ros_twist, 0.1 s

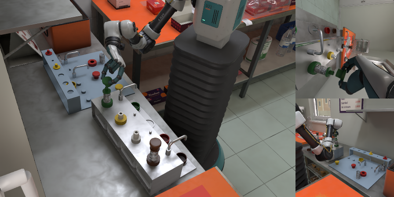R 545 -223 1053, 78 -7 -62, 9 100 0, 30, tips 15 25 124, 25 68 125, 5 72 125, -10 42 56, -22 42 51. Base. Camera 1298 416 1834, -65 -37 -67, -55 83 7

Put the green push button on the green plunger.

twist: {linear: {x: 0.000, y: 0.000, z: 0.000}, angular: {x: -0.03, y: -0.15, z: 0.00}}
gripper: {position: 0.015}
thumb: {thumb_x: 0.000, thumb_y: 0.000, thumb_z: 0.000}
index: {index_x: 0.000, index_y: 0.000, index_z: 0.000}
middle: {middle_x: 0.000, middle_y: 0.000, middle_z: 0.000}
ring: {ring_x: 0.000, ring_y: 0.000, ring_z: 0.000}
little: {little_x: 0.000, little_y: 0.000, little_z: 0.000}
cmd_vel: {linear: {x: 0.000, y: 0.000}, angular: {z: 0.00}}
